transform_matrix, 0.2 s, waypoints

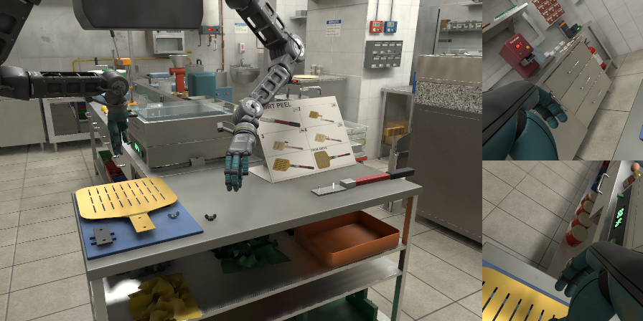R -137 -75 144, 37 -5 -93, -91 19 -37, 36, tips 15 21 124, 23 72 126, 6 72 125, -10 40 66. L 313 109 129, 25 -15 -96, -70 66 -28, 65, tips 15 -7 124, 24 -87 125, 6 -87 125, -10 -40 66. Base. Camera 1094 -365 484, -81 51 -30, 53 85 -1
right matrix: -0.195 -0.909 0.369 -0.137 -0.980 0.192 -0.046 -0.075 -0.029 -0.370 -0.928 0.144; gripper: 0.036; thumb: 0.015 0.021 0.124; index: 0.023 0.072 0.126; middle: 0.006 0.072 0.125; ring: -0.010 0.040 0.066
left matrix: -0.672 -0.699 0.246 0.313 -0.738 0.658 -0.148 0.109 -0.059 -0.281 -0.958 0.129; gripper: 0.065; thumb: 0.015 -0.007 0.124; index: 0.024 -0.087 0.125; middle: 0.006 -0.087 0.125; ring: -0.010 -0.040 0.066
base: 0.000 0.000 0.000

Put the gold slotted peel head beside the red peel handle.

right matrix: -0.201 -0.871 0.448 -0.141 -0.979 0.189 -0.072 -0.080 -0.022 -0.453 -0.891 0.136; thumb: 0.015 0.022 0.125; middle: 0.006 0.073 0.125
left matrix: -0.836 -0.514 0.193 0.301 -0.545 0.820 -0.176 0.054 -0.068 -0.252 -0.965 0.127; index: 0.023 -0.087 0.126
